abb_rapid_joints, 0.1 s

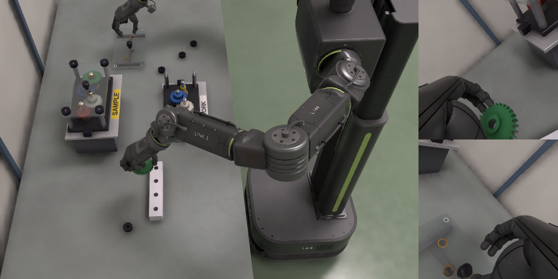R joints 95 46 -110 72 86 -41 21, 670 -290 90, -1 0 -100, 98 18 -1, 32, tips 12 17 105, 20 62 105, 6 62 105, -8 34 56, -18 33 50. L joints 110 55 -121 99 65 -53 64, 600 292 125, 1 1 -100, -99 -14 -1, 53, tips 13 -4 105, 20 -69 106, 5 -69 105, -8 -33 49, -18 -34 44. Torso joints 711. Base. Camera 457 1000 1173, -3 -60 -80, -100 5 0
T_ROB_R: MoveAbsJ [95.4,45.8,-109.5,71.9,85.9,-41.0,21.3], vmax, fine, tool0;
T_ROB_R: g_MoveTo 32.2;
T_ROB_R: Set_thumb [12.4,17.0,104.5];
T_ROB_R: Set_index [20.4,61.6,105.3];
T_ROB_R: Set_middle [5.6,61.9,105.3];
T_ROB_R: Set_ring [-8.3,33.9,55.5];
T_ROB_R: Set_little [-17.7,32.7,49.9];
T_ROB_L: MoveAbsJ [110.0,54.8,-120.6,98.5,64.8,-52.9,63.6], vmax, fine, tool0;
T_ROB_L: g_MoveTo 52.9;
T_ROB_L: Set_thumb [12.9,-3.6,104.9];
T_ROB_L: Set_index [20.0,-69.4,105.6];
T_ROB_L: Set_middle [5.3,-69.0,105.0];
T_ROB_L: Set_ring [-8.3,-32.9,48.9];
T_ROB_L: Set_little [-18.0,-33.9,43.6];
Set_torso [711.1];
Set_base [0.0,0.0,0.0];

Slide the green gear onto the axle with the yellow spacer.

T_ROB_R: Set_thumb [12.4,17.3,104.5];
T_ROB_R: Set_index [20.3,62.0,105.3];
T_ROB_R: Set_middle [5.7,62.0,105.2];
T_ROB_R: Set_little [-17.5,32.6,49.9];
T_ROB_L: MoveAbsJ [110.5,50.1,-119.3,106.3,62.6,-57.0,72.1], vmax, fine, tool0;
T_ROB_L: g_MoveTo 38.4;
T_ROB_L: Set_thumb [13.4,-16.3,104.6];
T_ROB_L: Set_index [19.3,-65.0,105.4];
T_ROB_L: Set_middle [5.3,-61.9,103.3];
T_ROB_L: Set_ring [-8.3,-33.9,48.2];
T_ROB_L: Set_little [-17.7,-34.0,43.4];
Set_base [0.0,-0.1,0.0];
